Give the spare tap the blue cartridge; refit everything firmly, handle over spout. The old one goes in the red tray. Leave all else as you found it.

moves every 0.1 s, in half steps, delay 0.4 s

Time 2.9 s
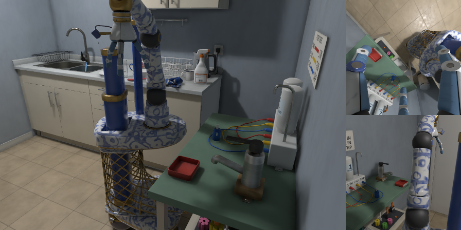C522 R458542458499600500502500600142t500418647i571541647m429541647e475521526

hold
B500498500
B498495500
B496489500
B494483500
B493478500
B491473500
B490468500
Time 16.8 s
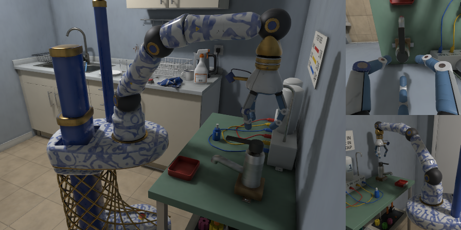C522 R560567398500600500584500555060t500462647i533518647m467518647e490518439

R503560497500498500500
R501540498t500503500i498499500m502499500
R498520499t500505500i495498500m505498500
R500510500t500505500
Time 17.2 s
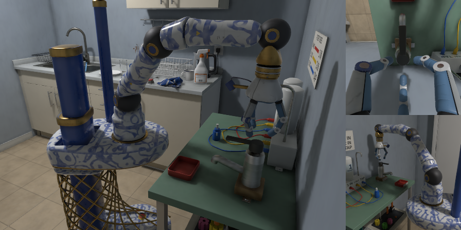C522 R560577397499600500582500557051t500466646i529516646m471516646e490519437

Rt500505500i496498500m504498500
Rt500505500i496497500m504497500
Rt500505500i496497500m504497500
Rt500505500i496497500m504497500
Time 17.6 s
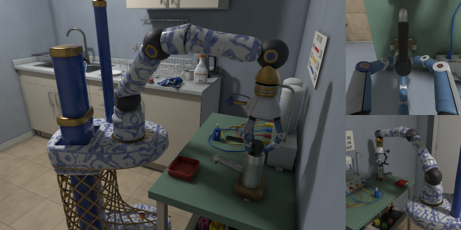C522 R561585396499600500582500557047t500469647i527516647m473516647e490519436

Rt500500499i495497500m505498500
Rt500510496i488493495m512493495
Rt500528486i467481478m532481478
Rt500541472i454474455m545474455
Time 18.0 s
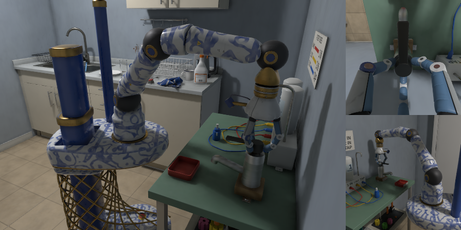C522 R561585396500600500582500557037t500474647i523513647m477513647e490519436

Rt500543467i452473448m547473449
Rt500542468i453473449m547473450
R500494500i453473450
R499486502t500541470e495500496
R501474502
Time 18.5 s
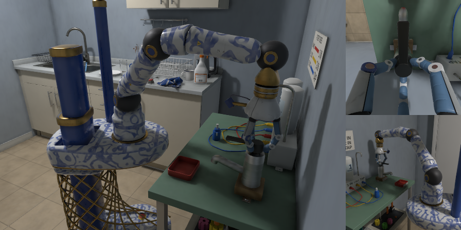C522 R561585396499600500582500557031t500477645i520512646m480512646e490519436

R504452507500506500500
R510446517500512500500
R523478544500516500500
R535522566500520500500i450478450m545468450
R541554574500522500500t500538472i447482449m541464450
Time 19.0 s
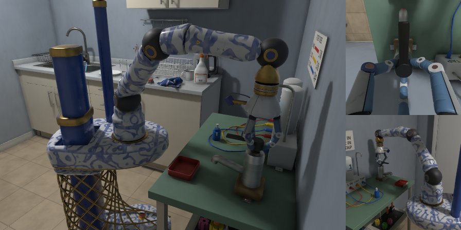C522 R561581397500600500582500557031t500478645i521512646m479513646e490519436

R538568569500524500500t500535475i447491453m539459450
R530582554500524500500i446496455m534454449
R524592540500522500500t501532476i451507465m527448454
R515600527502522501500t501531477i459515476m526446452
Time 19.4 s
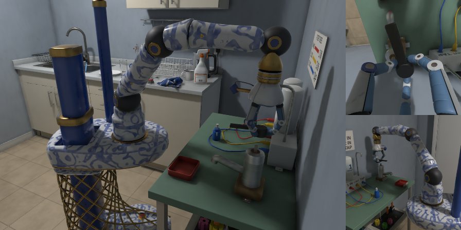C522 R567580407500600500589500546031t500483643i525496643m488524644e493517441

R509602519501524498500t501531477i459516477
R505596510501524498500t501531477e516524486
R503584505500522500500t502532475i458516475
R500562500500514500500t502532475i459516476
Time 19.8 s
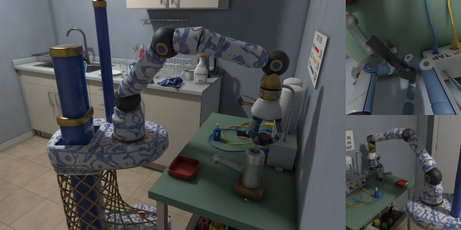C522 R573598417499600500595501530027t500486641i513485634m495529641e498520442

R500538500501508498500t501525482i464510479m528451456
R498516501t500509495i486500493m521475483
Rt500499500i500500501m500500501
Rt500499500i501501500m499501500
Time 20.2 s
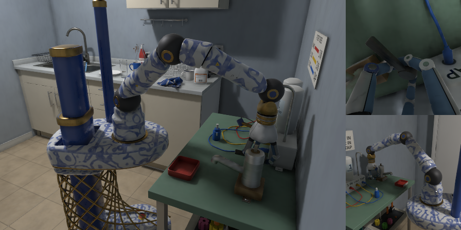C522 R574618420499600500599501514027t500486642i513484635m495529641e502525440

Rt500499500m499501500
Rt500499500i501502500m500500499
Rt500493501i507510504m495499500
Rt500484503i516522509m485497502
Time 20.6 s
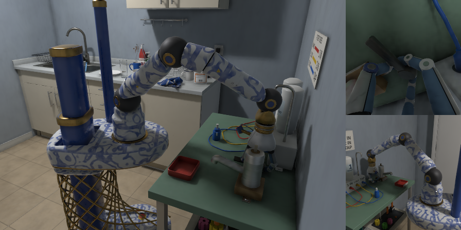C522 R574622420500600500599500512030t500483643i515484636m493530643e502526440

Rt500485503i520532510m477493503
Rt500490502i519530507m476488502
Rt500495501i516523502m486491501
Ri504513501m498494501
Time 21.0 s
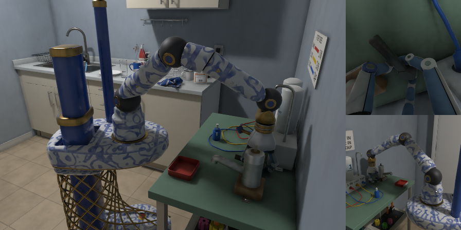C522 R574622420500600500599500512035t500479643i519489638m488532643e502526440

Ri494499501m504498501
Ri491493500
Ri493492500m503499500
hold
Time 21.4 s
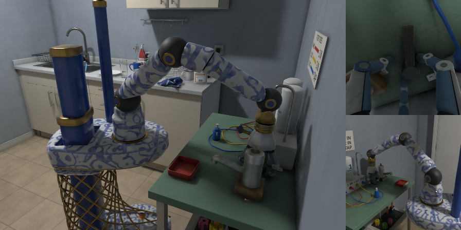C522 R574621420500600500599500512065t500465646i540523646m464520646e502526440

hold
hold
Ri499500500
hold
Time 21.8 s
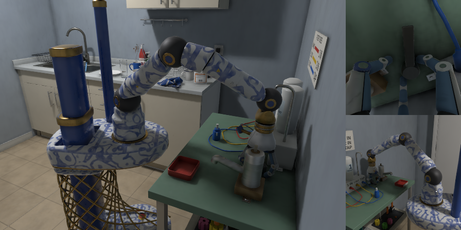C522 R574621420500600500599500512057t500465646i532519647m469518647e502526440

hold
R500476500500508500500t500494501i505503500m495503500
R500450500500518500500t500492501i507504500m493504500
R499428498499526502500t500493500
R497416497499532502500
R496408493500536500500
R493406488500536500500
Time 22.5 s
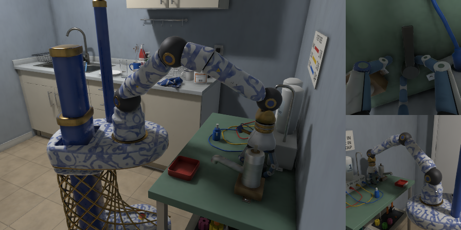C522 R574618420500600500600500508060t500462647i533519647m467519647e501524441

R489408480500536500500
R485412473500538500500
R478422460500538500500
R470436446501536502500
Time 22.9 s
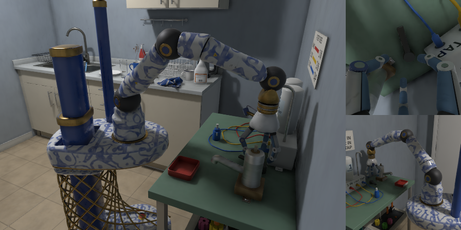C522 R573600418500600500599500484071t500456646i537522647m462522647e498518446

R462464431501536502500
R459492424500538500500
R469532441500536500500e487508473
R478564460499534502500
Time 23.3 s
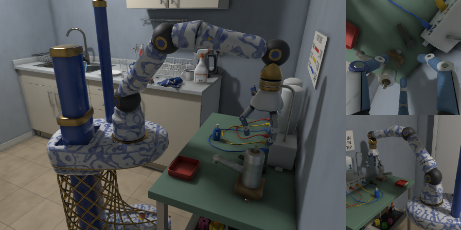C522 R569582411501600500590499457071t500456646i538522647m462522647e495516446

R491568481499528502500
R497552495498522499500t500503500i497499500m502499500
R500530500t500505500i495497500m504497500
R500512500t500505500
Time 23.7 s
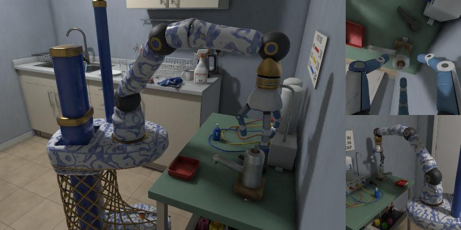C522 R562584398500600501576500435071t500456646i538522647m462522647e493518441

R500502500500500500500t500505500i495497500m504497500
Rt500505500i495497500m505498500
Rt500505500i495497500m505498500
Rt500505500i495497500m505498500
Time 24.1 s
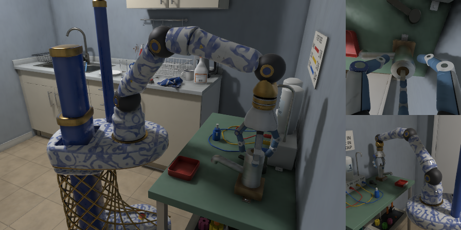C522 R561593397500600500567500425065t500460647i535520647m464520647e493518441

Rt500499500i495497500m504497500
R500500500t500501500i499499500m501499500
Rt500520493i477487489m523486490
Rt500538481i459476470m542476471
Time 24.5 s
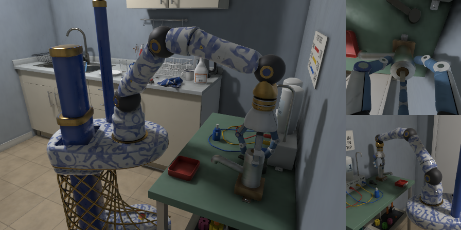C522 R561593397500600500567500425054t500465647i529517647m469518647e493518441

Rt500547469i450471451m551470452
Rt500545471i451471453m551470453
Rm550470454
Ri452471454
R500492500
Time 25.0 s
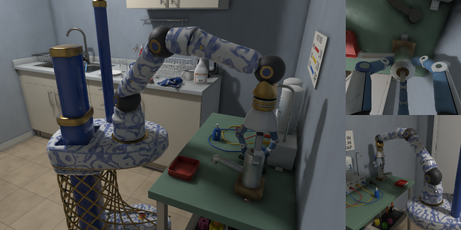C522 R561594397500600500567500425048t500468646i526515646m471517646e493518441

R498484499500502500500
R498462499500512500500
R500440500500524500500
R496426507502532501500
R489416524502534501500
R480444542500536500500
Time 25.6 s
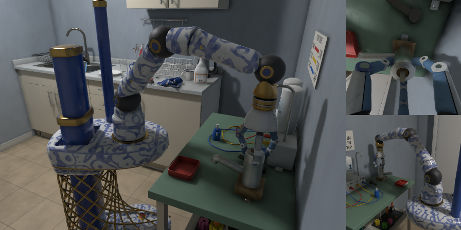C522 R561591397500600500565500424047t500469645i526516645m472518646e493517442

R474508561500536500500
R469560566499536502500
R469578566500534500500
R471582565502534501500
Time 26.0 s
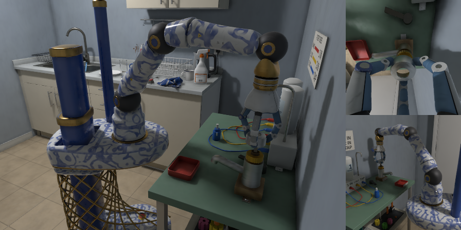C522 R559576400500600500546500411047t500469645i526516645m472518646e491513447

R470584560502536501500
R475590551500536500500
R480594542500536500500e505502504
R487594532500534500500e517510492
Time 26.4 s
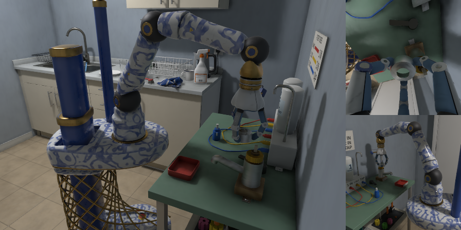C522 R554588414500600500521500402047t500469645i526516645m472518646e485506456

R491588518500534500500
R495568509500528500500
R499546504500518500500
R500524500500508500500t500524490i470482483m531480483
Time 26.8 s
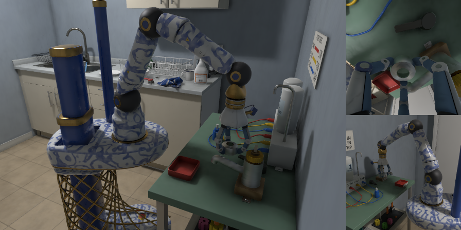C522 R549608424500600500494500400047t500469645i526516645m472518646e486506458

R500510500t500501500i499500500m501500500
R500500500t500499500i501500500m499500500
Rt500499500i501500500m499501500
Rt500499500i501500500m499500500
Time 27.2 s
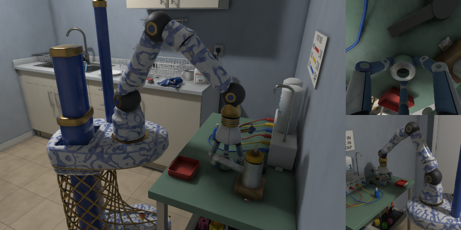C522 R548621426500600500477500403047t500469645i526516645m472518646e490508456

Rt500498500i501501500m499501500
Rt500491500i509505500m493503500
Rt500490500i510505500m493503500
Rt500494500i507504500
Rt500498501
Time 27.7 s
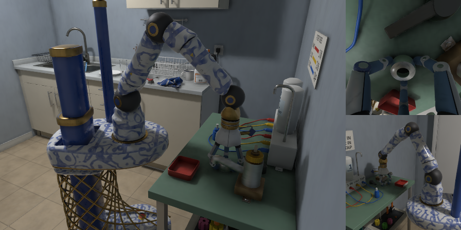C522 R548621426500600500477500403054t500465646i529517646m469519646e490508456

Rm499500500
hold
hold
hold
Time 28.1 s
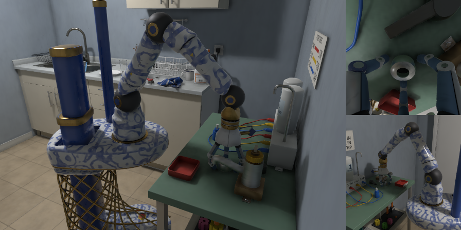C522 R548621426500600500477500403071t500456646i537522646m462522646e490508456

R500476500500508500500t500501500i500499500m501499500
R500450500500516500500t500512498i486492497m514492497
R501426498500524500500t500502500i499499500m501499500
R502412494500530500500t500510498i489493498m511493498
R505402489500534500500t500497501i504502502m496502502
R509402484502536501500m497502501
